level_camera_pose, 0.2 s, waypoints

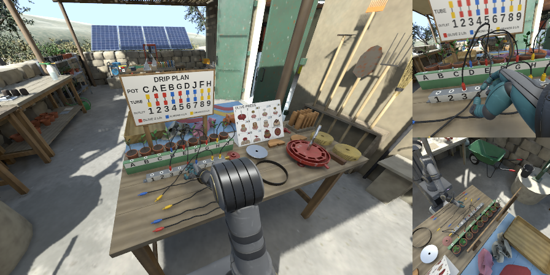R -109 568 507, -79 60 12, 7 -11 99, 11, tips 15 23 90, 15 56 92, 5 37 62. Base. Head -20 34. Camera 1513, 0 57 82, 100 0 0
R473642377421560512507489599011t500500500i500500500m500500500 B500500500 E500500

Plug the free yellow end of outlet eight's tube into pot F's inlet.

R463646372434575493476487596011
